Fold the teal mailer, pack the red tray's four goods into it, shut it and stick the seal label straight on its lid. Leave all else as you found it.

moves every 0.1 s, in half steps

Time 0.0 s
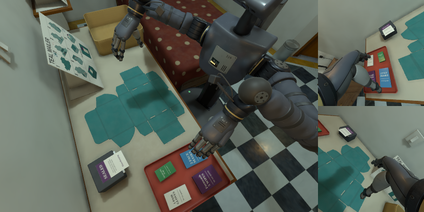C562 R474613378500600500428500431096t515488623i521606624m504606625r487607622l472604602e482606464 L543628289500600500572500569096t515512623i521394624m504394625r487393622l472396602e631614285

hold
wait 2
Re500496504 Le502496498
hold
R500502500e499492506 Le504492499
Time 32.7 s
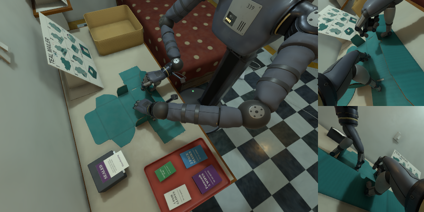C562 R489670366447578467434437459028t516518607i516577607m506543575r490540567l478539560e515638471 L490679338495600501568504427096t515509624i521394624m504397626r487393622l472396602e578608301

Rt504486498 Lm505499501
Lt499497501
Lt499497501m505498502
Rt503486498 Lt499498501m505497502
hold
Rt504487497 Lt499499500m505496501
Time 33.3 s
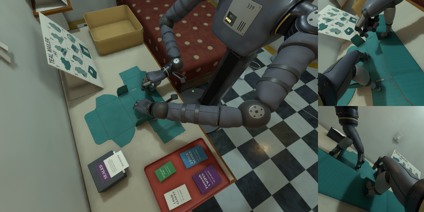C562 R489670366447578467434437459028t516518607i516577607m506543575r490540567l478539560e515638471 L490679338496600500568503427096t515510624i521394624m504397626r487393622l472396602e578608301

Rt504488497 Lm505495501
Lt499500500
Rt504489497 Lm505494501
hold
R478546497t504490498 Lt499501499m505493500
Rt504490498 Lt499502499m505492500
hold
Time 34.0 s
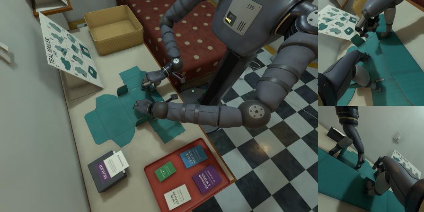C562 R489671366447578467434437459028t516518607i516577607m506543575r490540567l478539560e515638471 L490679338496600500568503427096t515510623i521394624m504397626r487393622l472396602e578608301

Lm505491500
Lt499503500m505490500
Rt504490498
Lm505489499
Lt499504498
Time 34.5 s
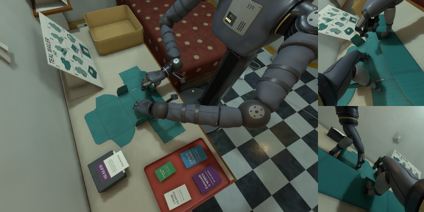C562 R489671366447578467434438459027t516518606i516577607m506543575r490540567l478539560e515638471 L490679339496600500568503427096t515510624i521394624m504395625r487393622l472396602e578608301

Lm505488499
Lt500504499
Lt499502499m505496500
Rt503491498 Lt500502499m504498501
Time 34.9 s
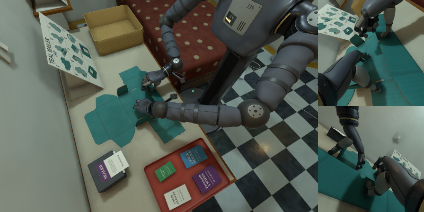C562 R489671366447578467433438459028t517518606i516577607m506543575r490540567l478539560e515638471 L490679339497600500568502427096t514512623i521394624m504388624r487393622l472396602e577608301

Lt501502499m504499501
Lm504500501
Lt501501500m504501502
Lt502500500m504502502
Rt503490499 Lt502499500m504503502
Lt502498501m503504502
Lt502496501m503505502
Lt503495501m503506502
Lt503495501m503507502
